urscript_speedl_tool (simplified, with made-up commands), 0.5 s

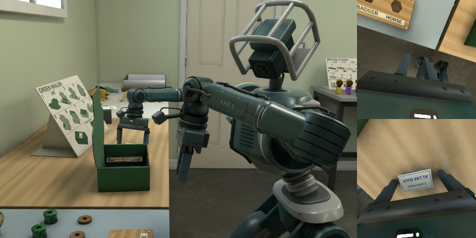R -182 465 1431, -8 98 -18, -93 0 37, 108. L 14 339 841, -17 98 -2, -10 0 99, 34. Base. Camera 481, 0 23 97, 100 -2 0

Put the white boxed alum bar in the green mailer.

right: speedl(in_tool([0.000, 0.000, 0.001, 0.00, 0.00, 0.00]), a=5)
right: rq_move(88)
left: speedl(in_tool([0.000, 0.000, 0.000, 0.00, 0.00, 0.00]), a=5)
left: rq_move(176)
set_base([0.000, 0.000, 0.000])
